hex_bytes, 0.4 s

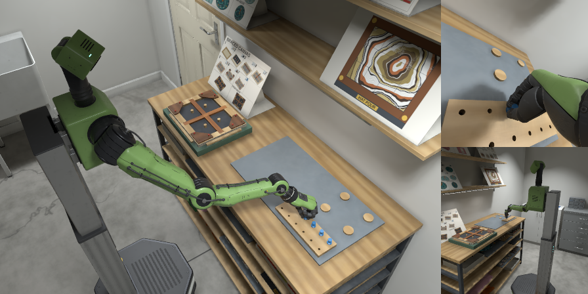R 270 1251 880, 8 99 -10, 100 -9 -4, 3, tips 15 36 125, 24 53 126, 6 55 126, -10 40 66. Base. Camera 1294, -4 70 72, 100 6 0

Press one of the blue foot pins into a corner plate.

7F28077C0800800800FFF80B8467E27FA7DC7ED8027F17EF8008007D4800800800
